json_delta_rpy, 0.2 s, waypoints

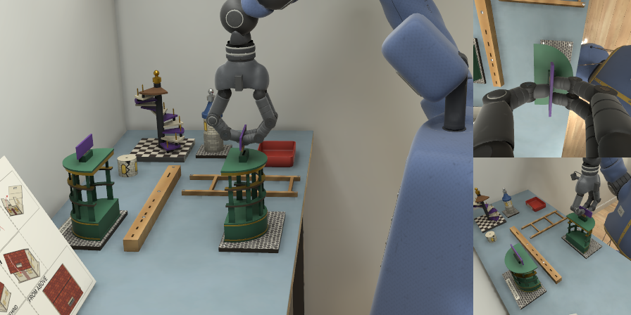R 468 86 1012, 0 0 -100, -91 -42 0, 0, tips 0 -13 158, 15 8 159, -15 9 160. Base. Camera -379 1403 1543, 52 -79 -34, -84 -54 -4

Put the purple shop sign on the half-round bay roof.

{"arm": {"position": {"x": 0.7, "y": -0.1, "z": -7.5}, "rotation": {"roll": 0.5, "pitch": 0.0, "yaw": -0.4}, "thumb": {"thumb_x": 0.0, "thumb_y": 5.5, "thumb_z": -2.7}, "index": {"index_x": 0.0, "index_y": -5.7, "index_z": -2.9}, "middle": {"middle_x": 0.0, "middle_y": -4.8, "middle_z": -2.3}}}
